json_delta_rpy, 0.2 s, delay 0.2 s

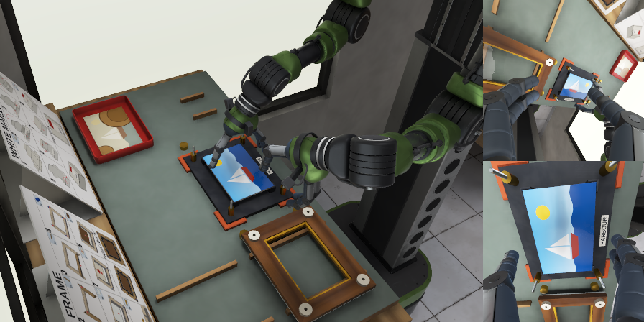R 539 -74 978, 1 0 -100, -100 0 -1, 126, tips 0 -75 146, 12 74 146, -12 74 147. L 600 189 1156, 16 -41 -90, 33 -84 44, 70, tips 0 44 146, 12 -43 146, -12 -43 146. Base. Camera 1028 716 1886, -38 -60 -71, -87 49 5

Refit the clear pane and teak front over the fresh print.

{"right": {"position": {"x": -0.8, "y": 10.9, "z": 2.3}, "rotation": {"roll": 1.1, "pitch": -2.1, "yaw": -15.2}, "grip": 0.86, "thumb": {"thumb_x": 0.0, "thumb_y": 8.0, "thumb_z": 0.0}, "index": {"index_x": 0.0, "index_y": -8.1, "index_z": 0.2}, "middle": {"middle_x": 0.0, "middle_y": -8.9, "middle_z": 0.2}}, "left": {"position": {"x": -3.4, "y": 8.5, "z": -10.3}, "rotation": {"roll": 0.0, "pitch": 0.0, "yaw": -1.5}}}
